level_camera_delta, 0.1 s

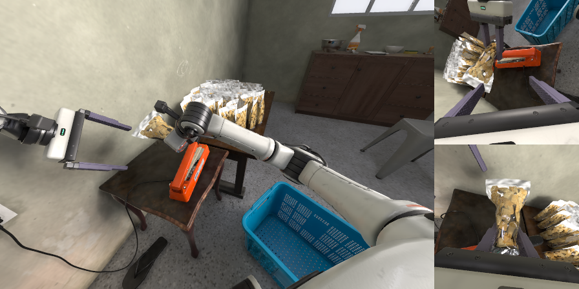R -165 331 458, -45 66 59, 54 -33 78, 49. L -308 302 373, 52 68 52, 9 56 -82, 128. Head -23 38. Camera 999, 0 61 79, 100 0 0

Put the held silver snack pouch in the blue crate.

R534486514496518503499 L500500500500500500500
